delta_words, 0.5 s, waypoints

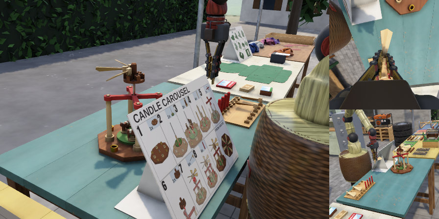R 190 263 1039, 4 100 2, -79 2 62, 10. Base. Camera 500, 2 38 93, 100 -5 0

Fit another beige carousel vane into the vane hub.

R left 119 up 48 near 81 tipnear 2 ccw 35 tipleft 1 close 10 B500500500
